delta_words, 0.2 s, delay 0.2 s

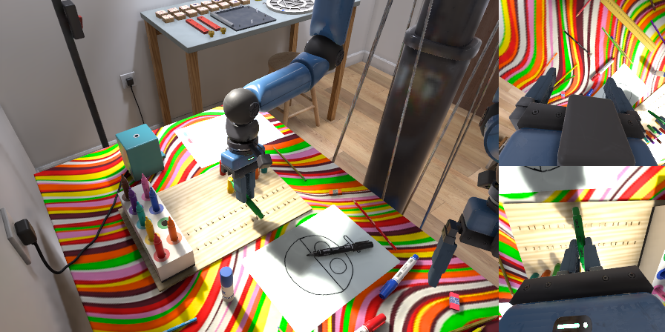R -8 635 596, 3 98 -21, -74 -12 -66, 14. L 314 462 256, -15 94 -31, -91 0 42, 94. Base. Camera 711, 0 67 74, 100 0 0

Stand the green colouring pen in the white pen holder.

R left 27 up 31 near 17 tipaway 7 ccw 8 tipleft 14 close 14 L right 0 B500500500
